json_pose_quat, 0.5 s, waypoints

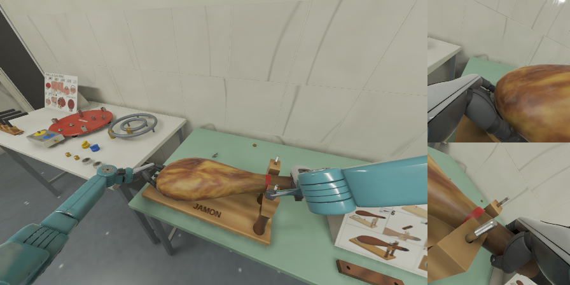R 477 -159 217, 11 -19 -98, 99 -10 14, 19, tips 11 30 122, 21 68 124, 4 60 123. L 524 346 71, -1 -86 -51, -100 0 2, 59, tips 18 4 124, 17 -97 126, 6 -44 74. Base. Head 14 37. Camera 156 22 613, 77 19 -61, 24 -97 0
{"right": {"position": [0.477, -0.159, 0.217], "rotation": [0.109, 0.743, 0.660, -0.020], "gripper": 0.019, "thumb": [0.011, 0.030, 0.122], "index": [0.021, 0.068, 0.124], "middle": [0.004, 0.060, 0.123]}, "left": {"position": [0.524, 0.346, 0.071], "rotation": [0.357, 0.619, -0.608, 0.345], "gripper": 0.059, "thumb": [0.018, 0.004, 0.124], "index": [0.017, -0.097, 0.126], "middle": [0.006, -0.044, 0.074]}, "base": [0.000, 0.000, 0.000], "head": [0.244, 0.650]}

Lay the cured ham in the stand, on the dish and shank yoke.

{"right": {"position": [0.472, -0.165, 0.212], "rotation": [0.115, 0.738, 0.664, -0.024], "gripper": 0.003, "thumb": [0.018, 0.053, 0.114], "index": [0.021, 0.048, 0.119], "middle": [0.004, 0.058, 0.121]}, "left": {"position": [0.522, 0.358, 0.065], "rotation": [0.355, 0.608, -0.614, 0.357], "gripper": 0.038, "thumb": [0.036, -0.016, 0.124], "index": [0.026, -0.072, 0.127], "middle": [0.006, -0.044, 0.075]}, "base": [0.000, -0.001, -0.001], "head": [0.241, 0.650]}
